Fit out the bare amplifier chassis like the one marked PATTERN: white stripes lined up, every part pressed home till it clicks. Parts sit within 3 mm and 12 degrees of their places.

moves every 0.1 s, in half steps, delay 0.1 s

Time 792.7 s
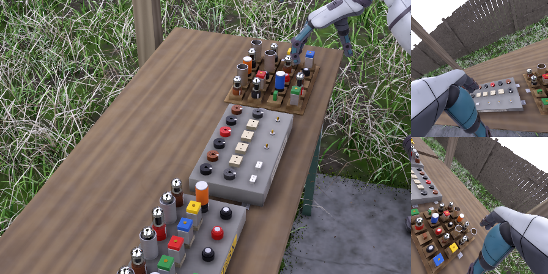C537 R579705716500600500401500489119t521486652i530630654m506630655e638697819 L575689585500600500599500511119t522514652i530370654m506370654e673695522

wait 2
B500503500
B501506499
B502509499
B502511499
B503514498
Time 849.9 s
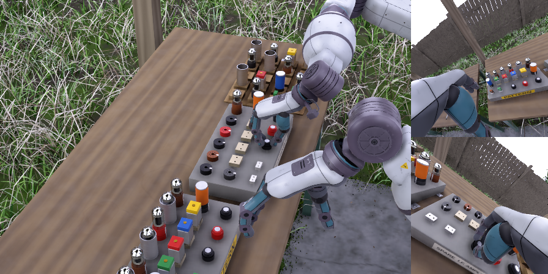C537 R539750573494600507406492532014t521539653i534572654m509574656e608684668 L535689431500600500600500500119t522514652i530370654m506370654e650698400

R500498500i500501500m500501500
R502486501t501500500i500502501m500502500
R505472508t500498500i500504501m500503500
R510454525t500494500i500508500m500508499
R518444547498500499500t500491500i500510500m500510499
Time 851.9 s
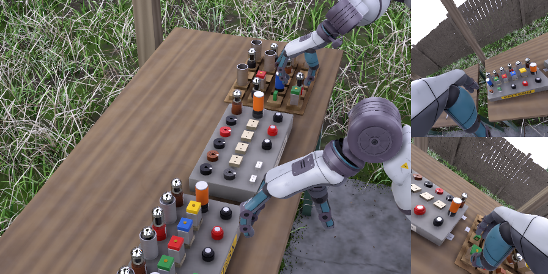C537 R568742640499600500405499532047t521524653i533592654m509592654e668697721 L535689431500600500600500500119t522514652i530370654m506370654e650698400

R504524512499500497500
R501514503
hold
hold
hold
R500518500502502501500t500504500i500497500m500497500
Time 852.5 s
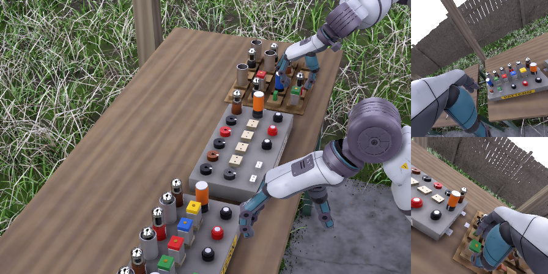C537 R569745641500600500405500532047t521524653i533592654m509592654e669698721 L535689431500600500600500500119t522514652i530370654m506370654e650698400

R497536501t500507500i500494500m500494500
R497542501500502500500t500510500i500491500m500491500
R500532500t500511500i500490500m500489500e502504501
R501518498t500503500i500496500m500497500e502498501
R501508498t501508498i500496499m500496499
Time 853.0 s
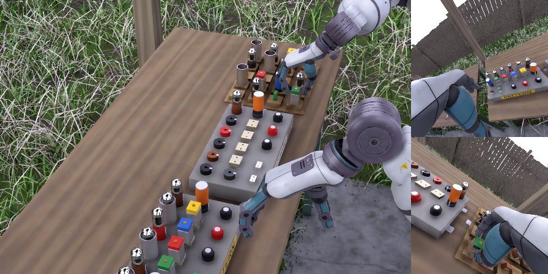C537 R569753641500600500406500533026t521535653i534581655m509581654e669700721 L535689431500600500600500500119t522514652i530370654m506370654e650698400

Rt502523493i499490497m499490496
Rt504536486i498483494m499483493
Rt504536485i497482494m499482492
Rt504537485i497480494m499481492
hold
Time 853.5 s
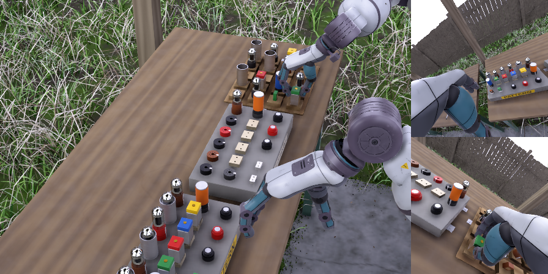C537 R569753641500600500406500533021t521539652i533580654m509581654e669700721 L535689431500600500600500500119t522514652i530370654m506370654e650698400

R499500502i498480493
R499490502
R500476500
R495452492
R488436481
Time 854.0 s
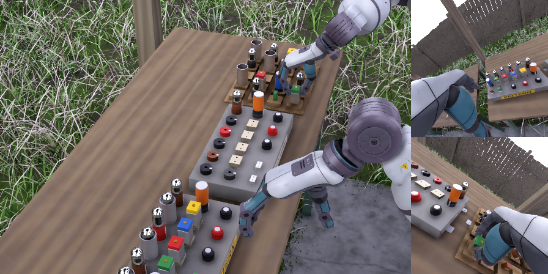C537 R569750641500600500406500533021t521538652i534580654m509580654e668699721 L535689431500600500600500500119t522514652i530370654m506370654e650698400

R474430455
R459436430e421446456
R447452411
R443462406
R441474405
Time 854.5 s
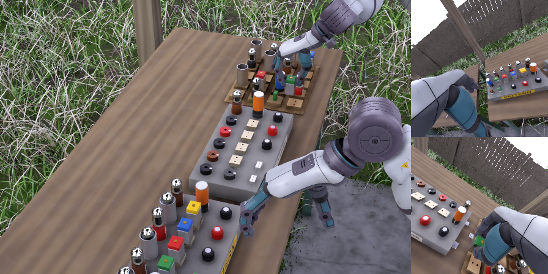C537 R559734626500600500406500533021t521538652i534580654m509580654e648687710 L535689431500600500600500500119t522514652i530370654m506370654e650698400

R441478405e410460425
R442484403e415466424
R442486403e420470420
R442492400e422478417
R441496402e427478413
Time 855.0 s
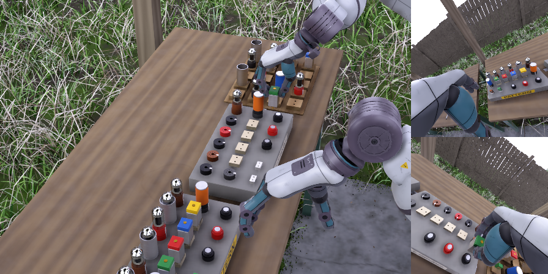C537 R544729600500600500406500533021t521538652i534580654m509580654e626679689 L535689431500600500600500500119t522514652i530370654m506370654e650698400

R441500402
R441502402501498503500
R441508402
R441512405
R446518412
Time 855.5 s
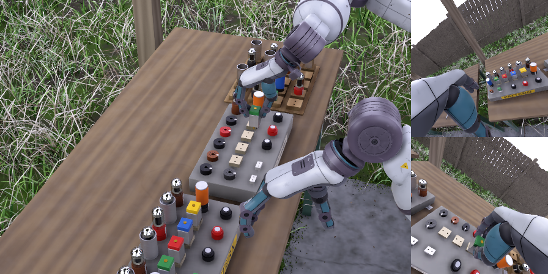C537 R528730575500600501405500532021t521538652i534580654m509580654e608677664 L535689431500600500600500500119t522514652i530370654m506370654e650698400

R454522422
R462526439e471508440
R471526456
R482526475
R493524489
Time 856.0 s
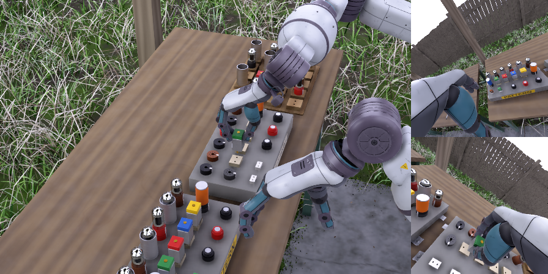C537 R517736558500600501405500532021t521538652i534580654m509580654e600679649 L535689431500600500600500500119t522514652i530370654m506370654e650698400

R497514498
hold
hold
hold
R502500501497502501500
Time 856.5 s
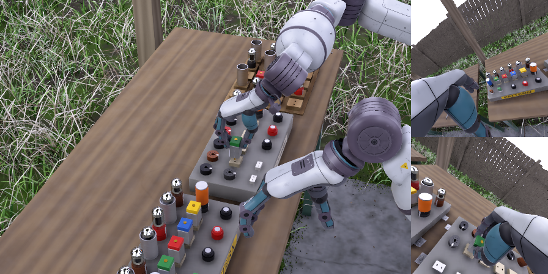C537 R516739557499600501405499532021t521538652i534580654m509580654e600680648 L535689431500600500600500500119t522514652i530370654m506370654e650698400

R503500499496502502500
R502506501
R502512501
R500516500
R500514500
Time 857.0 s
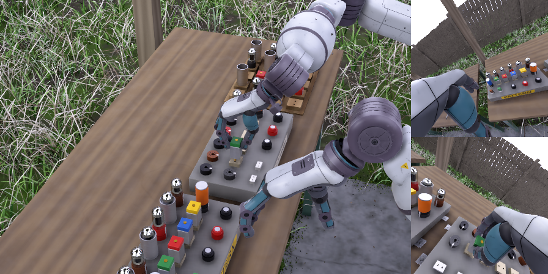C537 R517740557498600499406499533021t521538652i534580654m509580654e600682649 L535689431500600500600500500119t522514652i530370654m506370654e650698400

R500508500
hold
hold
R501508498
R502518497
